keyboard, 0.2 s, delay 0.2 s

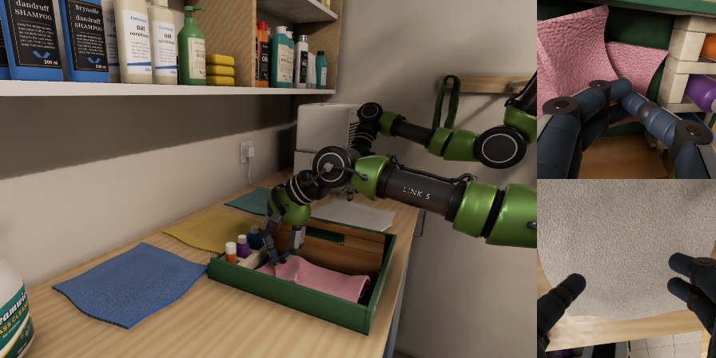R 278 304 941, 0 100 -1, 57 1 82, 71, tips 0 -45 145, 12 44 147, -12 43 146. L 25 335 599, -18 98 9, -87 -20 45, 0, tips 0 4 145, 12 -4 147, -12 -4 147. Base. Camera 386, 1 27 96, 100 -2 0

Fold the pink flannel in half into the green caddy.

L> a1 f4 w2
